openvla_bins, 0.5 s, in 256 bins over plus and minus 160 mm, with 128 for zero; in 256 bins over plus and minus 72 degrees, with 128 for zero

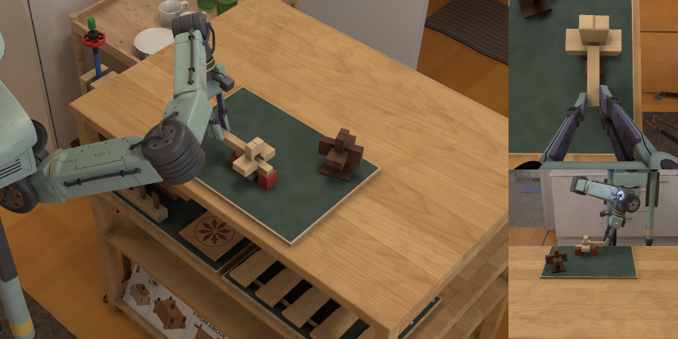R -79 -94 1941, 24 84 49, -68 51 -53, 19. Base. Camera 1380, 1 -71 -70

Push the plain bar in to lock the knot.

135 133 123 128 128 128 22 128 128 128
